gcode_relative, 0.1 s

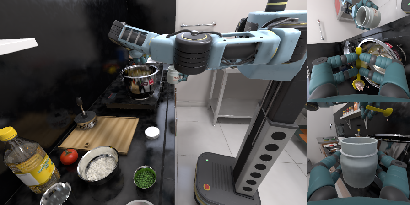R 440 -47 208, 47 88 0, 88 -47 0, 71, tips 19 -43 130, 19 45 132, -19 45 131, -19 -43 131. L 571 64 348, -14 -80 -58, 2 58 -81, 2, tips 19 9 108, 19 -9 108, -19 -8 109, -19 8 109. Base. Camera 291 756 535, 29 -79 -54, -95 -31 -5

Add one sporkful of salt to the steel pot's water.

T1 G91 G1 X0.0 Y0.0 Z0.0 A0.0 B0.0 C0.0 S56.6
T2 G91 G1 X0.8 Y-0.5 Z1.5 A-8.4 B0.9 C0.2 S0.0
